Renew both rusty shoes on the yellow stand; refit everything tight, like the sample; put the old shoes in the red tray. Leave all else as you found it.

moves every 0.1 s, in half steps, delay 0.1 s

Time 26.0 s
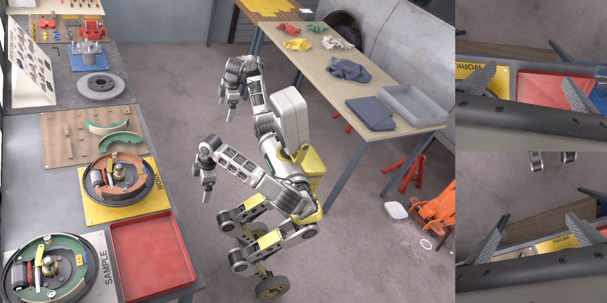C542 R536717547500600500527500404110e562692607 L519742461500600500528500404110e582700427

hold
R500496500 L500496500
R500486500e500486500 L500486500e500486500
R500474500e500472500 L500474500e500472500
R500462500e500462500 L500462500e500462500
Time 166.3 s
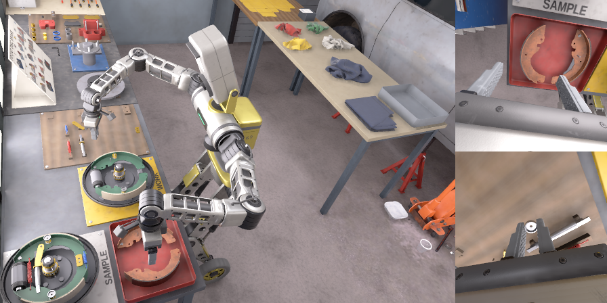C542 R401776546500600500502500400019e435708609 L483739395500600500469500595090e552701410

R553454433e495470462
R553456433e496468456
R553456433
R554458432
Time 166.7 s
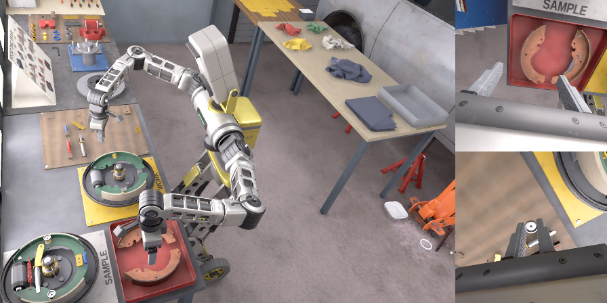C542 R412766532500600500502500400019e434702600 L483739395500600500469500595090e552700410

R554460432
R554470432
R551482437
R539500452
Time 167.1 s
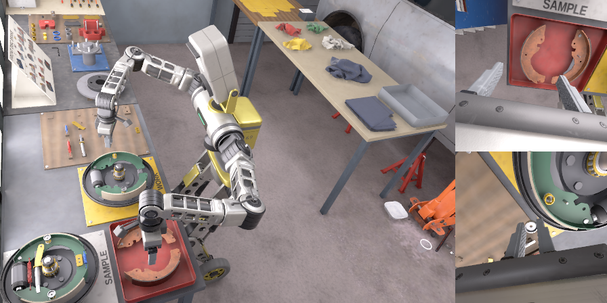C542 R424757517500600500502500400019e433697588 L483739395500600500469500595090e552701410

R524510468
R511510485
hold
hold
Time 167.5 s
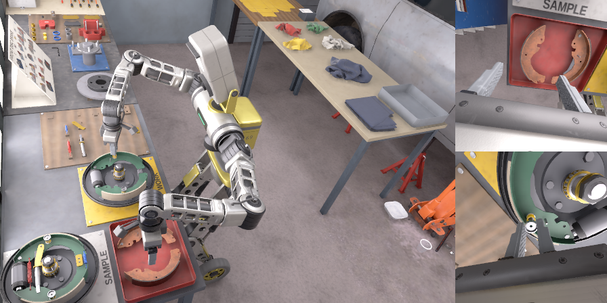C542 R430758509500600500502500400019e434697581 L483739395500600500469500595090e552701410

hold
R500502500
R500504500
R500506500
R500508500
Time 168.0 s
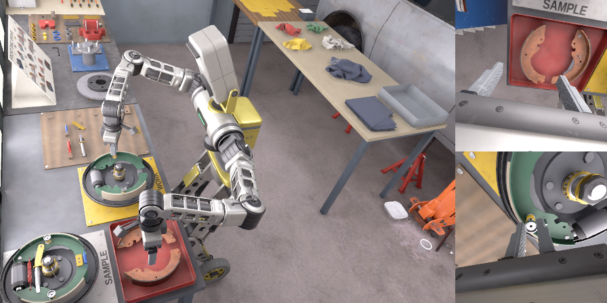C542 R430759509500600500502500400019e434697581 L483739395500600500469500595090e552701410

R500508500
R500508500
R500508500
R500508500
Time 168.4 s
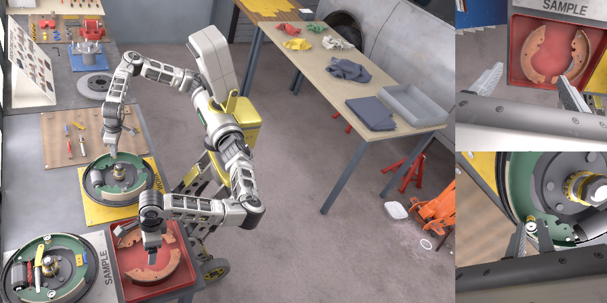C542 R430760509500600500502500400019e433698581 L483739395500600500469500595090e552701410

R500506500
hold
hold
R500502500500544500500e503488498
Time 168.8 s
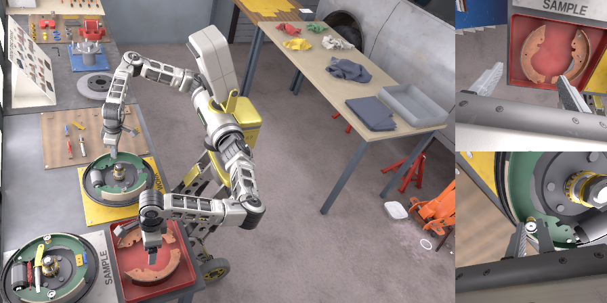C542 R430761510500600500502500400019e433699581 L483739395500600500469500595090e552701410

R500502500500590500500
R500502500500608500500
R500502500500608500500
R500502500500608500500
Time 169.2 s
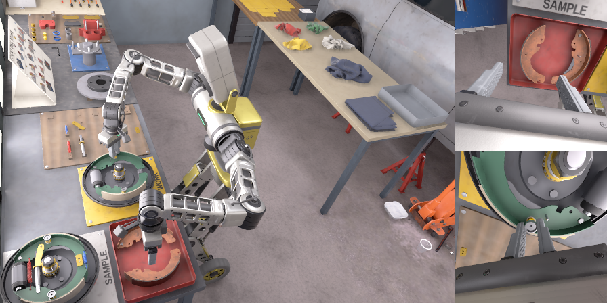C542 R430761509500600500442500418019e434696581 L483739395500600500469500595090e552701410

R500502500502610499500e505482494
R500502500502610499500
R500502500500608500500
R500502500500608500500
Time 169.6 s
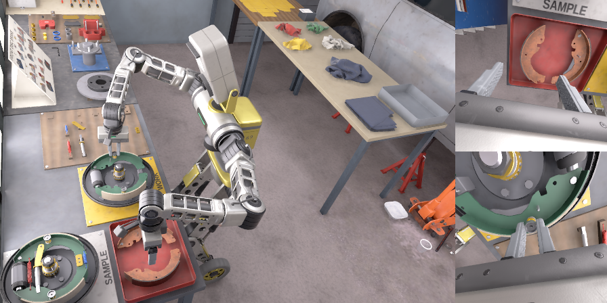C542 R430761509500600500401500486019e435693580 L483739395500600500469500595090e552700410

R500502500500610500500
R500502500502610499500e510478493
R500500500502608499500
R500500500500608500500
